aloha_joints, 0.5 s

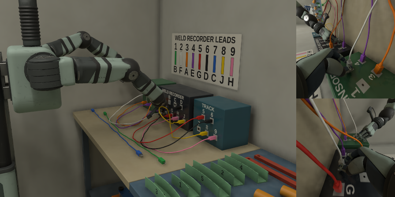R joints 92 -7 22 50 -28 2 -85, 667 95 48, 63 21 -75, 5 95 31, 1, tips 14 30 104, 14 50 106, 5 38 53, -9 36 47. L joints 115 29 13 65 -19 -32 -122, 667 285 110, 62 13 -77, 5 98 21, 0, tips 14 -32 103, 14 -51 106, 6 -38 53, -8 -36 47. Torso joints 764. Base. Camera -25 -1122 466, 43 87 -24, 90 -44 0
[2.002, 0.501, 0.223, 1.126, -0.328, -0.561, -2.127, 0.00, 0.014, -0.032, 0.103, 0.014, -0.051, 0.106, 0.006, -0.038, 0.053, -0.008, -0.036, 0.047, 1.613, -0.118, 0.380, 0.871, -0.486, 0.039, -1.481, 0.01, 0.014, 0.030, 0.104, 0.014, 0.050, 0.106, 0.005, 0.038, 0.053, -0.009, 0.036, 0.047, 0.764, 0.000, 0.000, 0.000]

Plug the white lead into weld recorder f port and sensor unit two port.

[1.975, 0.492, 0.238, 1.082, -0.330, -0.567, -2.120, 0.00, 0.018, -0.067, 0.081, 0.022, -0.011, 0.078, 0.006, -0.038, 0.053, -0.008, -0.036, 0.048, 1.581, -0.123, 0.381, 0.800, -0.479, 0.014, -1.473, 0.00, 0.018, 0.068, 0.081, 0.023, 0.009, 0.077, 0.005, 0.038, 0.052, -0.009, 0.036, 0.047, 0.764, 0.000, 0.000, 0.000]
